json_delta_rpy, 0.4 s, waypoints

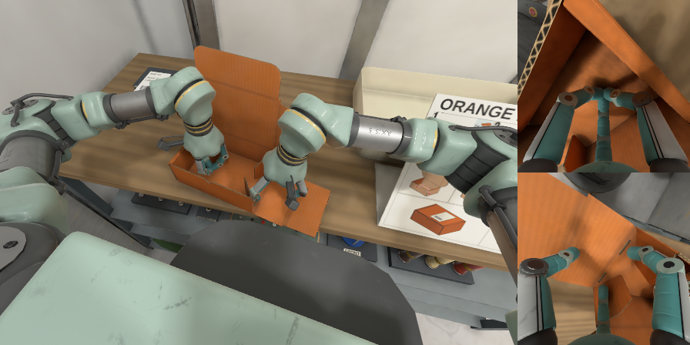R 380 84 873, 2 20 -98, 11 97 20, 79, tips 0 -48 147, 42 22 146, -42 23 147. L 400 265 855, 1 1 -100, 44 90 1, 0, tips 0 7 144, 6 -4 144, -6 -4 144. Base. Head 19 55. Camera 92 24 1363, 54 18 -82, 32 -95 0

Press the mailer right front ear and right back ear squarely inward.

{"right": {"position": {"x": 1.8, "y": 25.9, "z": 0.0}, "rotation": {"roll": 0.1, "pitch": -0.1, "yaw": 0.0}, "grip": 0.57, "thumb": {"thumb_x": 0.0, "thumb_y": -0.4, "thumb_z": 0.0}, "index": {"index_x": 0.4, "index_y": 2.0, "index_z": 0.0}, "middle": {"middle_x": 0.0, "middle_y": 0.9, "middle_z": 0.0}}, "left": {"position": {"x": -1.4, "y": -1.6, "z": -9.8}, "rotation": {"roll": -0.3, "pitch": 0.5, "yaw": 0.0}, "grip": 0.07, "thumb": {"thumb_x": 0.0, "thumb_y": -16.3, "thumb_z": -9.2}, "index": {"index_x": -20.0, "index_y": 12.1, "index_z": -15.1}, "middle": {"middle_x": 20.0, "middle_y": 12.0, "middle_z": -15.1}}, "base": {"forward": 0.2, "left": 0.0, "turn_left": 0.0}}
